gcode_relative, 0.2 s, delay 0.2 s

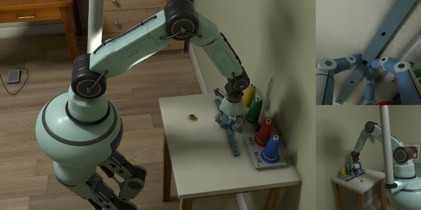R 471 156 13, 0 0 -100, 94 33 0, 16, tips 0 -24 146, 9 9 142, -8 9 142. Base. Camera 405 -953 1198, -14 69 -71, 98 20 0

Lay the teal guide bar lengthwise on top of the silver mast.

G91 G1 X5.6 Y0.3 Z38.8 A0.0 B0.0 C0.0 S1.2
M100 (middle) -1.1 0.2 -0.4
